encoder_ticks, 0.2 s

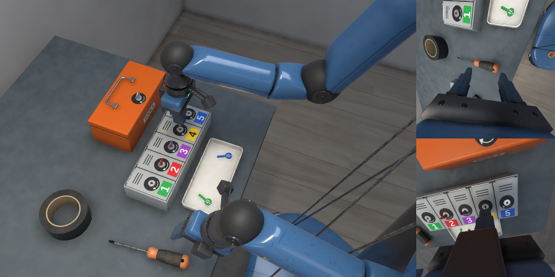R joints -10 15 86 0 -102 17, 524 -139 113, 0 0 -100, -13 -99 0, 1. L joints -7 -20 124 0 -79 92, 398 175 133, 42 -6 -90, -90 7 -43, 60. Torso joints 783. Camera 303 460 992, 13 -53 -84, -96 -27 3
1937,2223,3031,2050,891,2244,1,1965,1815,3464,2049,1153,3100,60,783

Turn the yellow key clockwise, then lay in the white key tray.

1924,2189,3082,2044,892,2170,0,1965,1813,3467,2049,1153,3100,60,783
